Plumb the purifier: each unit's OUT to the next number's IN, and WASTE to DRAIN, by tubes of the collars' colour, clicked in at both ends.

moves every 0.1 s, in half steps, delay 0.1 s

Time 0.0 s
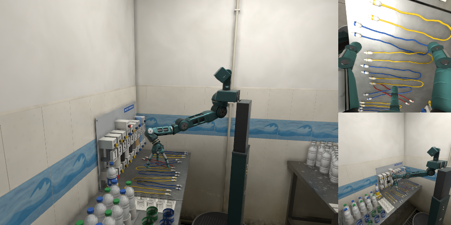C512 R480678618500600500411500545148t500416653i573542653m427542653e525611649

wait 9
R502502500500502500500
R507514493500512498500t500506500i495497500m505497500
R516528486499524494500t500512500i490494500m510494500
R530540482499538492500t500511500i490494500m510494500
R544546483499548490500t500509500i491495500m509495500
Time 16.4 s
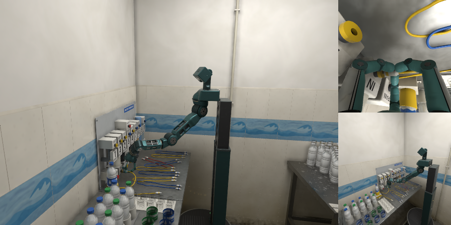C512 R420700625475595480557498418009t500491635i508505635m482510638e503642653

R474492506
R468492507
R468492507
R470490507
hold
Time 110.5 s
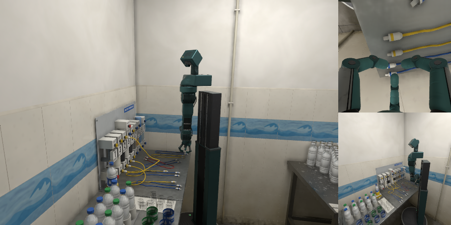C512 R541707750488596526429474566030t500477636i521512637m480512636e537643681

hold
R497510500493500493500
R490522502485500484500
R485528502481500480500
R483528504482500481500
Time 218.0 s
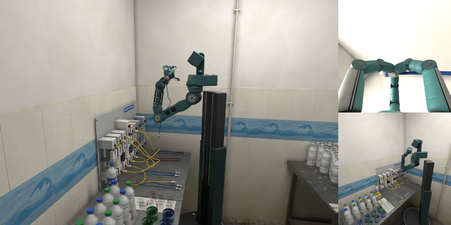C512 R513502737516450585419543541009t500491633i508504633m483510638e487605696

B455503435
B462502445
B472501460
B484501479
hold
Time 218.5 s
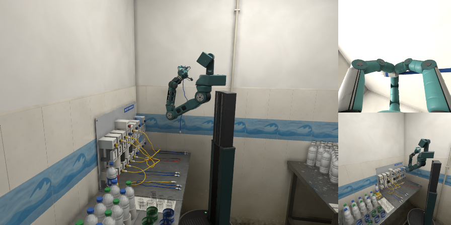C512 R542503752531450581428543554009t500491633i508504633m483510638e509605715

R492500496
hold
hold
hold
hold
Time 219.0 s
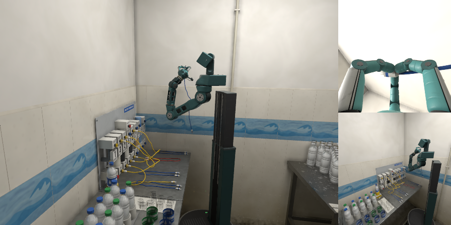C512 R539503751530450581428543554009t500491633i508504633m483510638e509605715

hold
hold
hold
hold
hold
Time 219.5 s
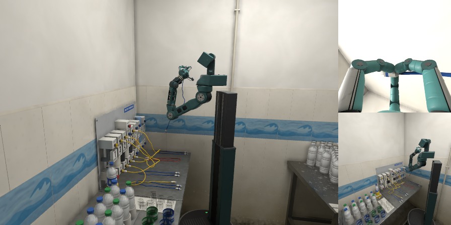C512 R540503751530450581428543554009t500491633i508504633m483510638e509605715

hold
hold
hold
hold
hold
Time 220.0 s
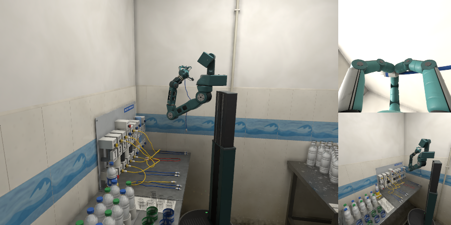C512 R541503751530450581428543554009t500491633i508504633m483510638e509605715

R471508489497492499500
R443518475492482496500
R410528455489474493500
R391532436488468491500
R386536421490464489500
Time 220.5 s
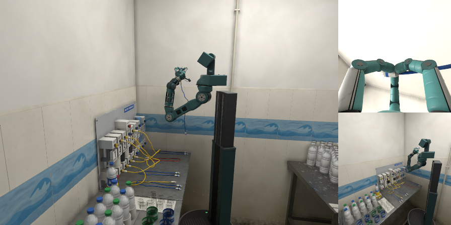C512 R524508744514455588422549538009t500491633i508504633m483510638e503609699

R393536412489464487500
R406536406491464486500
R414536399491464486500
R426536390493464486500
R433536381495464485500
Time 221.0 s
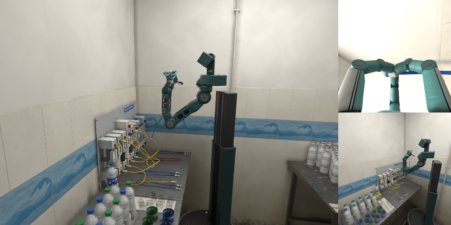C512 R498518719480463591421561508009t500491633i508504633m483510638e504615669

R445536373497464484500
R455536370499464484500
R471534368501464485500
R484532368501464485500
R498534365503464484500
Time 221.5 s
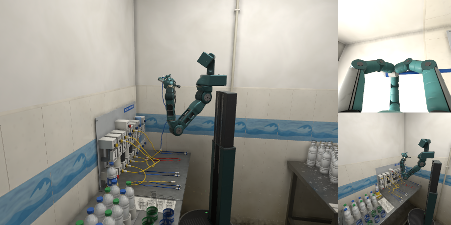C512 R486527685448469580432571484009t500491633i508504633m483510638e518622645

R508534364504464486500
R522534368506464487500
R532534372506464487500
R542540388506468487500
R549544409505472485500
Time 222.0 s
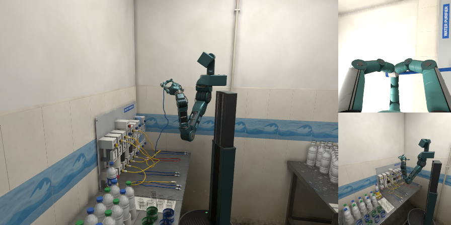C512 R491537652423473558448580468009t500491633i508504633m483510638e540628632

R545554442503480484500
R538566476500488483500
R527580512496498482500
R521590541493508479500
R514598565492516477500
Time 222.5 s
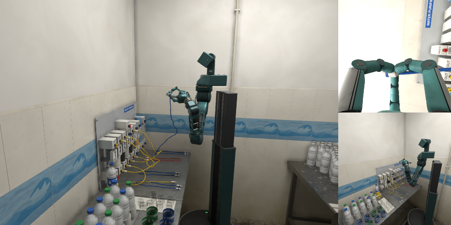C512 R500555647416486552464586464009t500491633i508504633m483510638e554636639

R510602577491518475500
R510604583489520474500
R513606586489522474500
R515608586489524474500
R514606584488524472500
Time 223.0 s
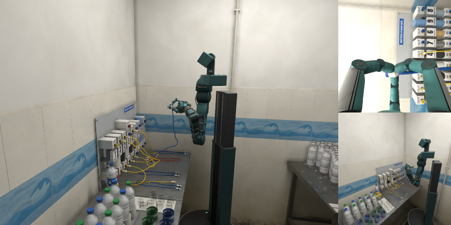C512 R504583668425508566476589462009t500491633i508504633m483510638e562644661

R513606585488524470500
R509608586485522469500
R504608585482520468500
R499608583480518467500
R493610579479516465500
